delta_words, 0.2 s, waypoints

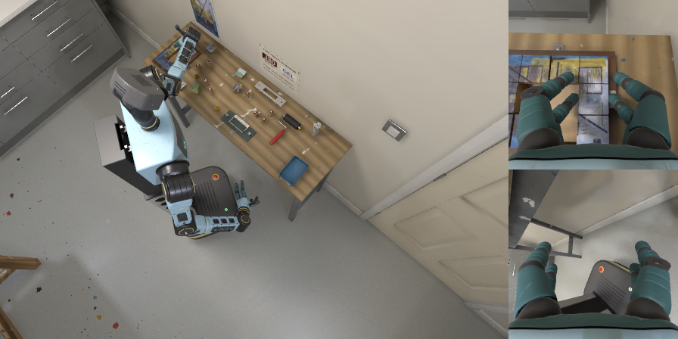R -123 1632 425, 6 54 84, 55 69 -48, 112, tips 19 -66 131, 19 66 131, -19 66 131, -19 -66 131. L -484 1460 1257, -47 77 43, 68 0 74, 53, tips 19 35 131, 19 -34 131, -19 -30 132, -19 31 132. Base. Camera 2324, -5 95 32, 100 5 0

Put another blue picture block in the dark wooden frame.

R right 0 tipaway 0t500500500i500500500m500500500r500500500 L up 5 open 11t500508500i500492500m500490499r500509499
